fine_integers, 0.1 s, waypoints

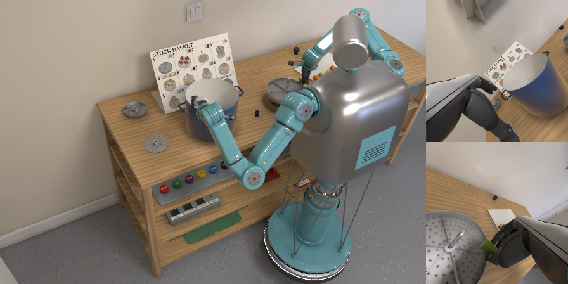R 408 -123 978, 1 -1 -100, 65 -76 1, 18, tips 15 30 125, 21 63 125, 4 63 126. L 292 521 1092, 34 -6 -94, -93 16 -34, 96, tips 15 12 123, 21 -106 124, 4 -106 125. Base. Camera -748 1096 2128, 61 -37 -70, -50 -87 3
40803,-12257,97755,29403,10766,45,1765,1514,3026,12473,2149,6254,12548,383,6327,12551,29217,52084,109201,-18582,22149,-3917,9600,1515,1196,12310,2121,-10564,12425,409,-10618,12530,0,0,0

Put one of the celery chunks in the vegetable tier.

39996,-9834,94681,29293,11309,49,400,1553,4074,12219,2121,5576,12349,399,5953,12437,29265,52001,109249,-18623,22169,-3887,9600,1514,1196,12310,2122,-10564,12425,408,-10618,12530,-17,-27,-5
